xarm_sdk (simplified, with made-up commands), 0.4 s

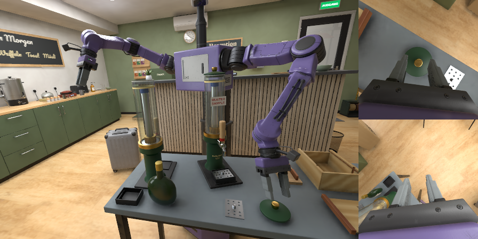R 673 -246 472, 42 1 -91, 0 -100 -1, 36. L 389 537 81, 27 33 -91, 77 -64 0, 48. Base. Camera 924 621 498, -69 -67 -29, -68 73 -7
right.set_servo_cartesian([673.4, -245.9, 471.7, -179.3, -25.1, -0.3])
right.set_gripper_position(330)
left.set_servo_cartesian([389.2, 537.2, 80.9, -179.8, -24.9, 50.3])
left.set_gripper_position(433)
base.move(0.0, 0.0, 0.0)

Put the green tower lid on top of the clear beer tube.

right.set_servo_cartesian([673.3, -245.9, 471.7, -179.3, -25.1, -0.3])
left.set_servo_cartesian([393.1, 536.5, 42.6, -179.9, -24.7, 50.2])
